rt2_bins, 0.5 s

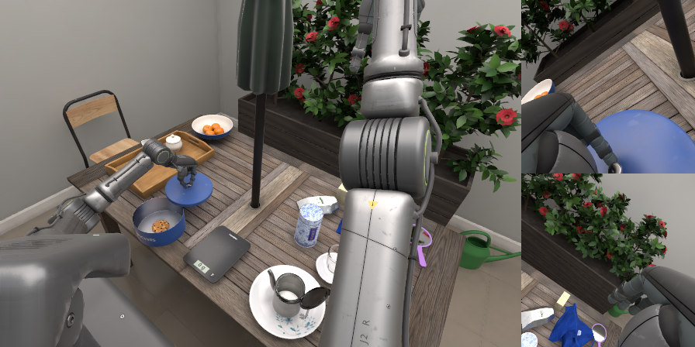R 709 16 1526, 0 0 -100, 100 0 0, 114, tips 18 -13 147, 25 124 148, 5 125 149, -15 125 145, -33 123 122. L 667 602 879, 1 1 -100, -100 -8 -1, 8, tips 17 -33 148, 19 -66 150, 8 -53 75, -12 -50 68, -26 -49 61. Camera 80 -172 1703, 64 44 -63, 60 -79 5

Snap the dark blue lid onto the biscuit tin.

0 128 128 128 128 128 128 0 128 128 128 128 128 128 128 128 128 128 128 128 128 128 128 38 129 136 128 128 143 255 129 129 129 128 128 128 128 127 127 128 127 127 128 127 127
